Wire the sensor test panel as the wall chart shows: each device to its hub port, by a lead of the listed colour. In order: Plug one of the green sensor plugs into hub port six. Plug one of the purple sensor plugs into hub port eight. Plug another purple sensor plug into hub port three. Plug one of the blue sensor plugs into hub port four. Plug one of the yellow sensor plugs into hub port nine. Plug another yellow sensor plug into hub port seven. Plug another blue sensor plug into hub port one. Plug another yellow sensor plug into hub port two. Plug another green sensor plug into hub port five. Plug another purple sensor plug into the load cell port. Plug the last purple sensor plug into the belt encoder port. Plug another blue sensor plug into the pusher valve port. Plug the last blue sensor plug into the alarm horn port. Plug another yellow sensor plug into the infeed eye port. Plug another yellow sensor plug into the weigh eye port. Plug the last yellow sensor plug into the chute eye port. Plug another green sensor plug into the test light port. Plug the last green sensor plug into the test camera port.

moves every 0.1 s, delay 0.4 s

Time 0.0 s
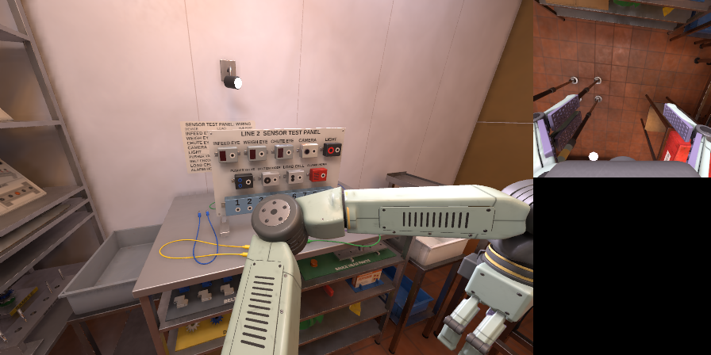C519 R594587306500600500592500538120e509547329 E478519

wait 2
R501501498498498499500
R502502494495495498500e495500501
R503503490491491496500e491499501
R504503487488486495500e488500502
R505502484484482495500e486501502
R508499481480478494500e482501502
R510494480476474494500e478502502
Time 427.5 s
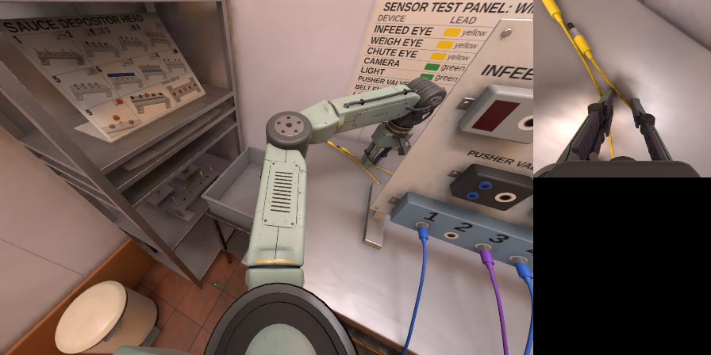C545 R598602380498598517600500510029e514554340 E510545

hold
hold
hold
hold
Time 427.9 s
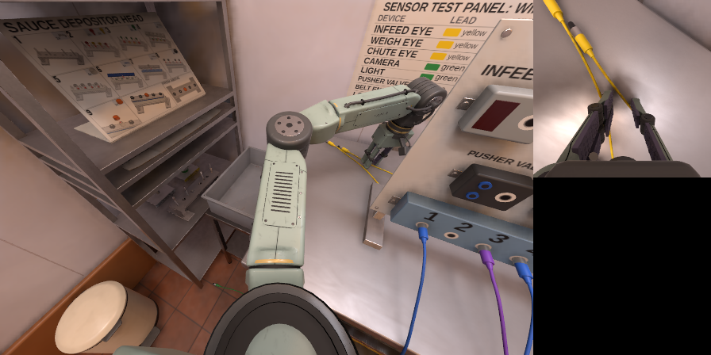C545 R598602380498598517600500510029e514554340 E510545

hold
hold
R502503499500497499500
R502503499500493499500
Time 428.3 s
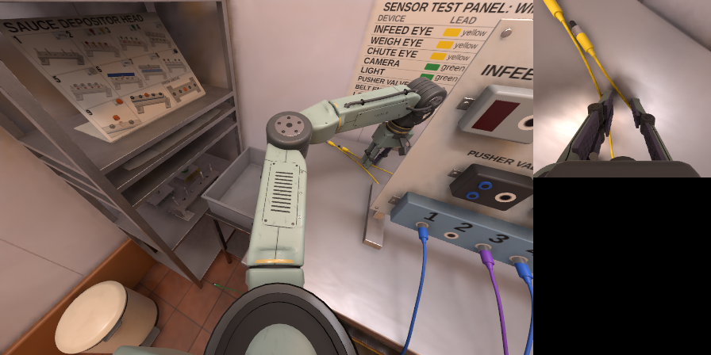C545 R598602380498599517600500510029e514554340 E510545

R502503499500487500500
R503503499500482500500e508497498
R504503499500480499500
R503503499500480499500
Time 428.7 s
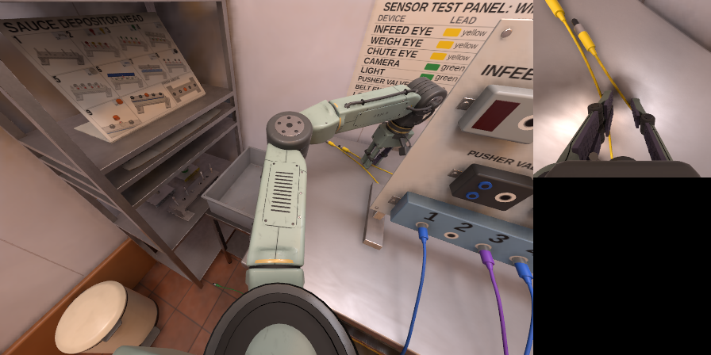C545 R598602380498598517599500514029e515554340 E510545

R502502499500480500500
R502502499500479500500
R502502499500479500500e510497497
R502501499500479500500
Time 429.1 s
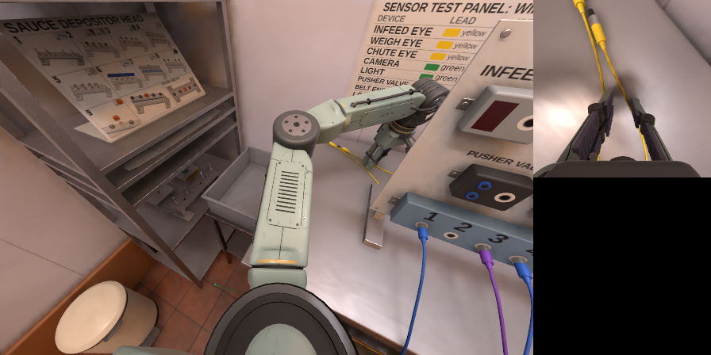C545 R599602380494599516592500539028e518553339 E510545

R502501499500480500500
R502501499500481500500
R502501499500485500500
R502501500500489500500
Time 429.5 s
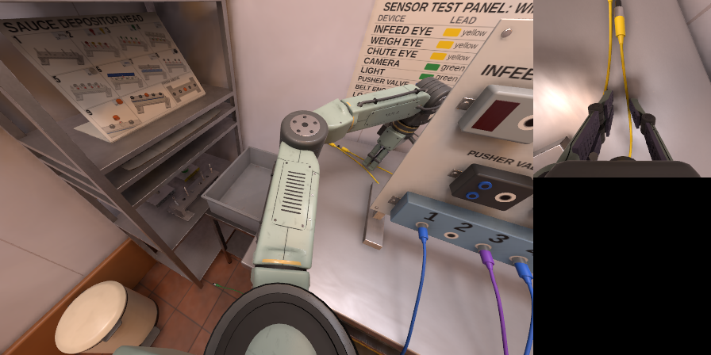C545 R599602379489599513577500564028e523552338 E510545

hold
hold
R500501500500500500500
hold
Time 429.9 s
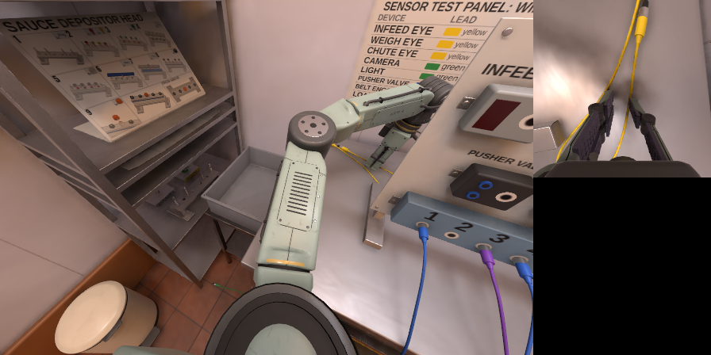C545 R600602379487599511562500578028e525553337 E510545

hold
hold
hold
hold
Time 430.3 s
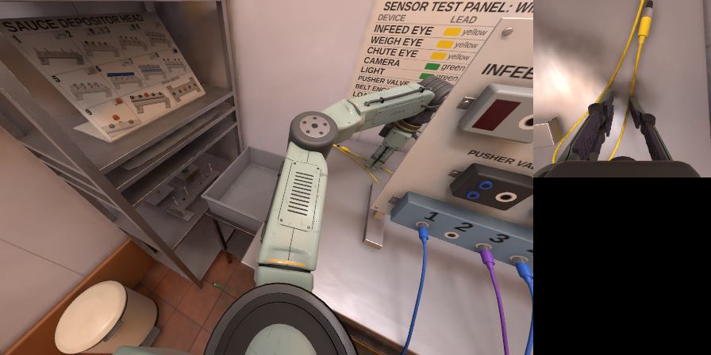C545 R600602379486599510560500580028e526553337 E510545

hold
hold
hold
hold
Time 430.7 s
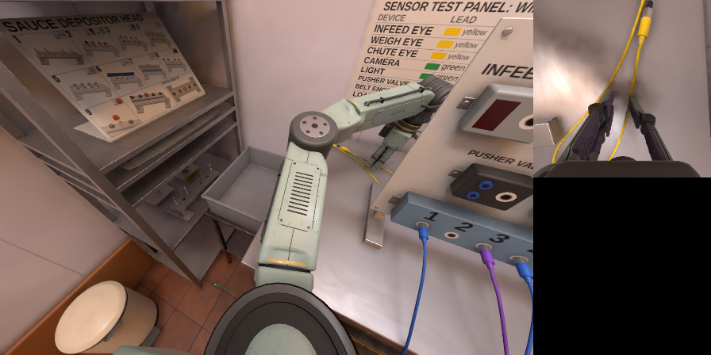C545 R600602379486599510560500580028e526553337 E510545

R504501498500505500500
R509501497500510500500
R512501495500513500500
R512501495500514500500
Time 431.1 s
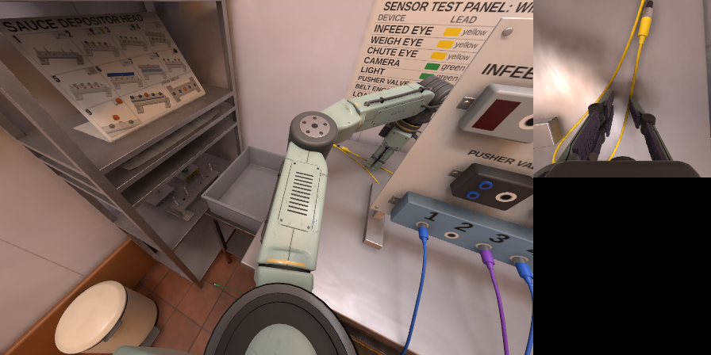C545 R600602379486599510560500580028e526553337 E510545

R511501495500514500500
R510501496500512500500e504497498
R507501497500508500500
hold
